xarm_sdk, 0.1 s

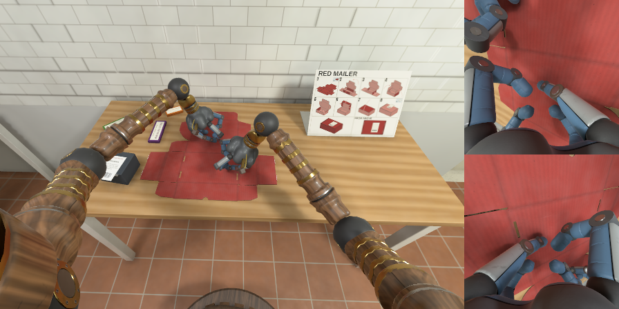R 645 123 17, -3 46 -89, 69 65 31, 11, tips 0 4 176, 35 0 132, 0 34 132, -34 0 132. L 789 216 26, 1 -43 -90, -83 49 -25, 15, tips 0 0 178, 34 0 132, 0 -34 132, -34 0 133. Base. Camera 113 15 728, 64 11 -76, 17 -99 0
right.set_servo_cartesian([645.4, 122.6, 17.2, 160.7, -19.4, 139.8])
right.set_gripper_position(47)
right.move_thumb(0.0, 4.0, 175.9)
right.move_index(34.5, -0.1, 132.3)
right.move_middle(0.2, 34.4, 132.0)
right.move_ring(-34.2, 0.1, 132.2)
left.set_servo_cartesian([788.7, 215.8, 25.7, -164.8, -20.5, -126.0])
left.set_gripper_position(64)
left.move_thumb(0.0, 0.0, 178.4)
left.move_index(34.4, 0.1, 132.1)
left.move_middle(0.1, -34.3, 131.9)
left.move_ring(-34.1, 0.0, 132.6)
base.move(0.0, 0.0, 0.0)

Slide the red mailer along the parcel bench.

right.set_servo_cartesian([646.6, 122.9, 13.6, 160.8, -19.3, 139.6])
right.set_gripper_position(62)
right.move_thumb(0.0, 0.1, 178.2)
right.move_index(34.6, 0.0, 132.2)
right.move_middle(0.1, 33.9, 132.2)
right.move_ring(-34.3, 0.0, 132.3)
left.set_servo_cartesian([789.6, 215.6, 14.8, -164.9, -21.1, -126.0])
left.set_gripper_position(61)
left.move_thumb(0.0, 0.2, 178.2)
left.move_index(34.7, -0.1, 132.3)
left.move_middle(0.0, -34.1, 132.3)
left.move_ring(-34.2, 0.0, 132.5)
base.move(0.1, 0.0, 0.0)
